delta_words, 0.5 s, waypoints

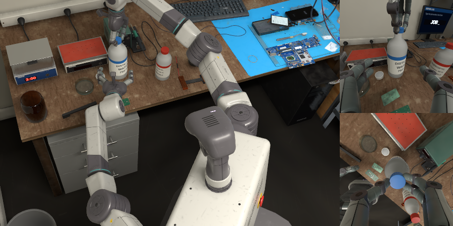R -114 1185 1155, 0 100 1, 31 -1 95, 23, tips 0 -20 144, 12 22 146, -12 20 146. L -112 1250 1035, -4 29 96, 100 0 4, 101, tips 0 60 146, 12 -59 147, -12 -59 147. Camera 1401, 7 82 56, 100 -8 0

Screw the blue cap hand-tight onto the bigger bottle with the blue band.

R left 2 down 3 away 1 cw 62 close 14t500529485i500475490m500476490 L right 0 open 1t500500500i500500500m500500500
